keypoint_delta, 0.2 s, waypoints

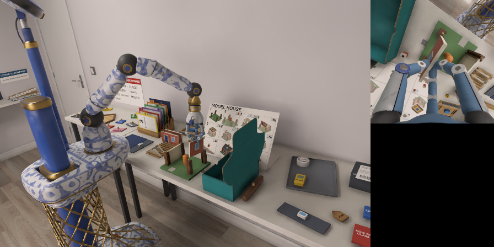R -6 574 1168, -6 99 -12, -74 4 67, 4, tips 0 -14 146, 8 5 144, -6 5 144. Base. Camera 1548, -4 38 92, 99 10 0

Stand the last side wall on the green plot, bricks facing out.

R493504493507502513513501507t500517490i496489495m502489496 B500500500
